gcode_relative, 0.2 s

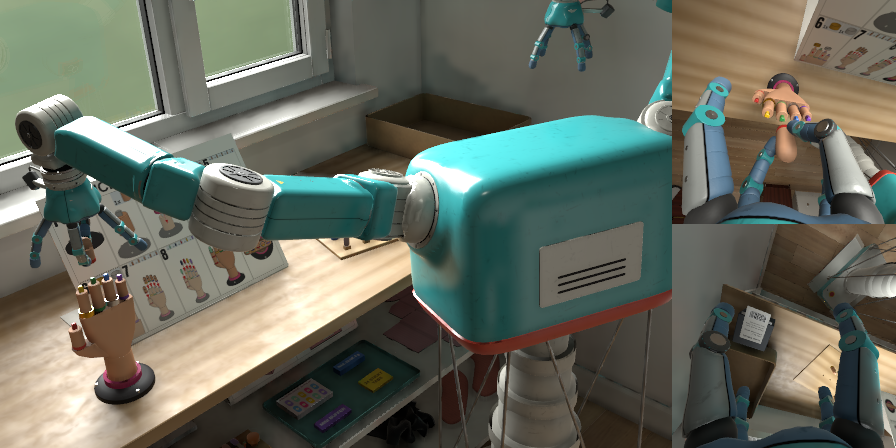R 437 -324 328, 0 0 -100, 0 100 0, 126, tips 0 -73 123, 72 0 123, 0 72 123, -72 0 123. L 140 731 257, 7 -2 -100, 98 -18 7, 13, tips 0 14 122, 75 0 122, 0 -13 122, -83 0 119. Base. Camera -936 692 797, 84 -28 -46, -35 -93 -7

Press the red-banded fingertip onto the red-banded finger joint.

T2 G91 G1 X-13.6 Y32.1 Z-22.3 A0.0 B-0.3 C3.5 S0.5
